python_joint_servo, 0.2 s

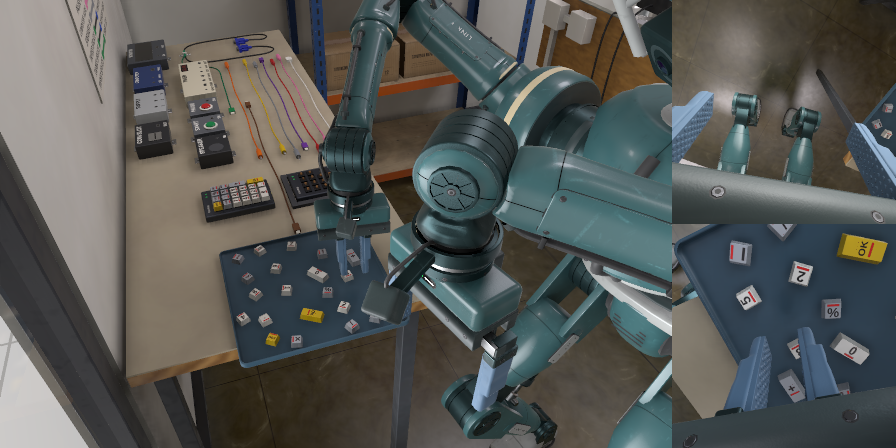R joints -30 131 21 123 117 -55 157, 379 -266 854, 4 8 -100, 91 -41 0, 24. L joints 125 13 -102 71 -57 98 -123, 479 41 1047, 0 0 -100, 0 -100 0, 110. Torso joints 255. Base. Camera 714 264 1465, -38 -67 -64, -85 53 -4
right.servo_j([-0.519, 2.293, 0.375, 2.142, 2.046, -0.966, 2.748])
right.gripper.move(0.024)
left.servo_j([2.179, 0.227, -1.773, 1.240, -0.996, 1.715, -2.146])
left.gripper.move(0.110)
torso.move(0.255)
base.move(0.000, 0.000, 0.000)

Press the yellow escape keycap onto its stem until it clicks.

right.servo_j([-0.645, 2.347, 0.451, 1.966, 2.123, -0.896, 2.791])
